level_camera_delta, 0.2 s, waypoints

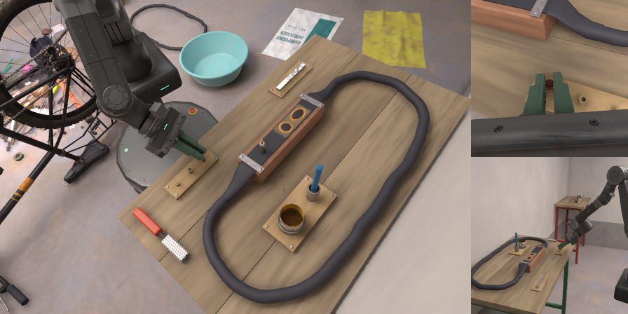R -155 613 401, 73 64 -24, -32 1 -95, 9. Camera 1462, -9 84 53, 99 11 0

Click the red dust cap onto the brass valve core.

R539431505500500500491
